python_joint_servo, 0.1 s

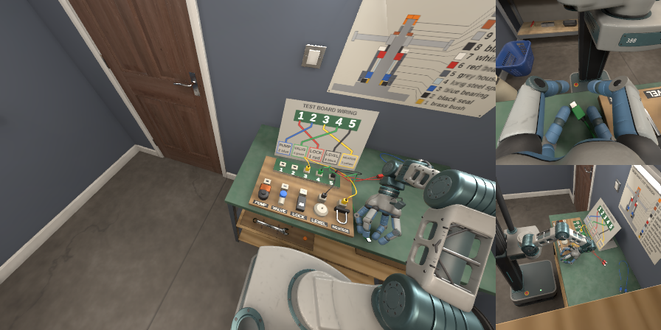R joints 77 -67 54 83 -11 98 -35, 336 -195 46, -81 11 -57, 50 64 -58, 52, tips 0 -36 158, 36 0 158, 0 36 157, -36 0 157. Torso joints 561. Base. Head 20 52. Camera 10 188 706, 58 21 -79, 33 -94 0
arm.servo_j([1.341, -1.172, 0.934, 1.452, -0.185, 1.718, -0.614])
arm.gripper.move(0.052)
arm.move_thumb(0.000, -0.036, 0.158)
arm.move_index(0.036, 0.000, 0.158)
arm.move_middle(0.000, 0.036, 0.157)
arm.move_ring(-0.036, 0.000, 0.157)
torso.move(0.561)
base.move(0.000, 0.000, 0.000)
head.move(0.341, 0.909)

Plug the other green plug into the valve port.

arm.servo_j([1.367, -1.198, 0.980, 1.415, -0.190, 1.708, -0.608])
arm.gripper.move(0.034)
arm.move_thumb(0.000, -0.023, 0.158)
arm.move_index(0.024, 0.000, 0.158)
arm.move_middle(0.000, 0.025, 0.157)
arm.move_ring(-0.024, 0.000, 0.157)
